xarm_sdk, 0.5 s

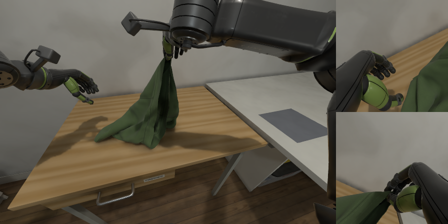R 537 -56 1116, 57 1 -82, 82 0 57, 0, tips 16 45 122, 23 54 125, 5 54 124, -12 49 122, -28 51 109. L 514 228 997, 24 -33 -91, -97 -4 -24, 45, tips 15 -17 124, 21 -77 125, 4 -77 125, -13 -77 121, -27 -79 110. Base. Head -6 38. Camera 108 -8 1211, 79 -9 -61, -11 -99 0
right.set_servo_cartesian([536.6, -55.8, 1116.3, 145.5, -0.3, 90.4])
right.set_gripper_position(0)
right.move_thumb(15.7, 45.3, 121.8)
right.move_index(23.3, 54.2, 125.1)
right.move_middle(4.5, 54.2, 124.2)
right.move_ring(-12.2, 49.4, 121.8)
right.move_little(-27.9, 51.3, 109.1)
left.set_servo_cartesian([513.8, 228.4, 997.3, -165.2, -19.4, -92.9])
left.set_gripper_position(396)
left.move_thumb(14.6, -17.2, 124.4)
left.move_index(21.3, -76.9, 125.2)
left.move_middle(3.8, -76.9, 125.4)
left.move_ring(-12.6, -77.1, 121.4)
left.move_little(-27.4, -79.3, 109.6)
base.move(0.0, 0.0, 0.0)
head.move(-6.1, 37.6)

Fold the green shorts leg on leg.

right.set_servo_cartesian([547.2, -53.3, 1172.8, 140.7, -0.1, 90.3])
right.move_thumb(18.9, 67.7, 109.9)
right.move_index(20.1, 38.6, 117.9)
right.move_middle(4.8, 47.8, 121.3)
right.move_ring(-12.2, 49.3, 121.8)
right.move_little(-27.8, 51.2, 109.1)
left.set_servo_cartesian([514.0, 246.1, 995.1, -167.9, -31.9, -92.9])
left.set_gripper_position(447)
left.move_thumb(14.6, -14.2, 124.3)
left.move_index(21.4, -80.2, 125.1)
left.move_middle(3.8, -80.0, 125.5)
left.move_ring(-12.6, -80.3, 121.4)
left.move_little(-27.7, -82.7, 109.7)
